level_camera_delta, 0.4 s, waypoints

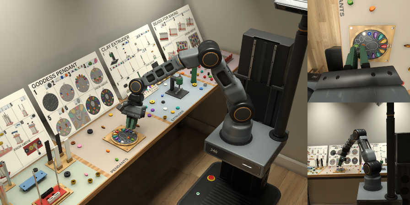R -106 1014 1315, -19 91 -37, -89 0 45, 11. Base. Camera 1879, 0 56 83, 100 0 0

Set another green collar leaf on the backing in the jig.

R472532469500492500499 B500500500
